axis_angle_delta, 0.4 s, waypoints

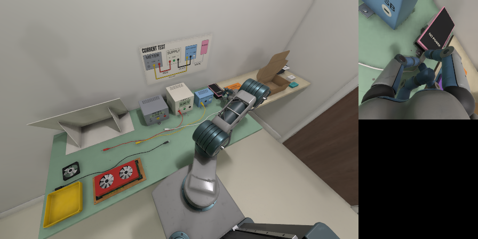R 516 -560 42, 67 -3 -75, -3 -100 2, 2, tips 0 -8 156, 34 0 157, 0 13 158, 24 0 98. Base. Head -28 51. Camera 7 127 736, 55 -29 -78, -46 -89 0

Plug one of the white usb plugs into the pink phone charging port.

position: 0.3 0.2 0.7; rotation: -1.00 -0.06 -0.01 3.6; gripper: 0.0; thumb: 0.0 0.8 -0.4; index: 0.0 0.0 0.0; middle: 0.0 -1.1 -0.5; ring: 0.0 0.0 0.1
base: 0.0 0.0 0.0
head: 0.1 0.0
